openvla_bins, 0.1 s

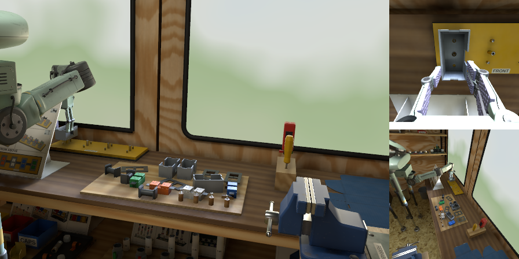R -597 -10 1687, -5 97 24, 97 11 -22, 53. Base. Camera 529, 4 -97 -24

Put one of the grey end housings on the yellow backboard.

128 131 129 128 128 128 93 128 128 128
